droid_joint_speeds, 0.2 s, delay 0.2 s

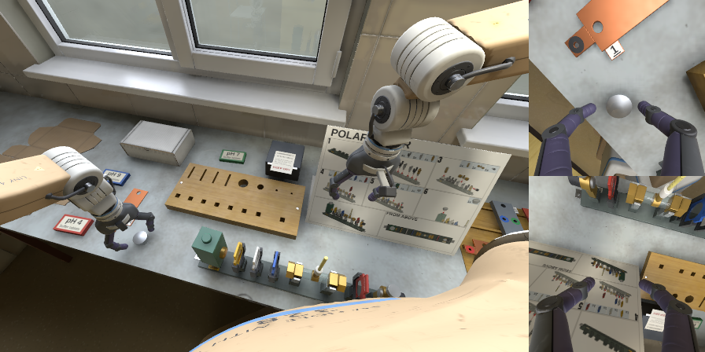R joints 116 54 -119 136 -75 5 103, 277 -327 212, -1 -1 -100, 42 91 -1, 64, tips 0 -40 146, 0 40 147. L joints 82 6 -129 52 -52 16 -105, 468 209 29, 0 1 -100, 36 -93 -1, 61, tips 0 39 146, 0 -39 146. Torso joints 587. Base. Head -22 52. Camera 88 -30 650, 57 -23 -79, -37 -93 0

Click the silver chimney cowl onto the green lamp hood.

[0.00, 0.00, 0.00, 0.00, 0.00, 0.00, 0.00, 0.49, 0.000, 0.000, 0.000, 0.000, 0.000, 0.000, -0.01, 0.00, -0.01, -0.01, 0.01, 0.01, -0.01, 0.51, 0.000, 0.000, 0.000, 0.000, 0.000, 0.000, 0.000, 0.000, 0.000, 0.00, 0.00, 0.00]
